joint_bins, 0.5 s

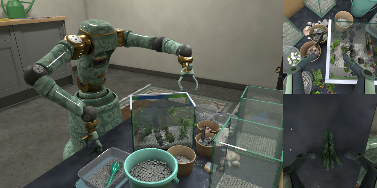R joints 72 75 -96 101 -110 53 33, 352 -336 4, 1 0 -100, -100 -2 -1, 42, tips 0 -27 84, 0 26 85. L joints 101 12 -82 54 -92 57 -103, 633 -24 230, 35 -45 -82, -79 -61 0, 44, tips 0 28 96, 0 -27 97. Torso joints 84. Camera 993 -860 578, -55 75 -38, 82 58 -4

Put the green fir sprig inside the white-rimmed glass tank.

123 122 127 119 127 122 128 128 128 128 128 128 128 128 128 127 128 127 128 128 127 135 128 128 128 128 128 128 128
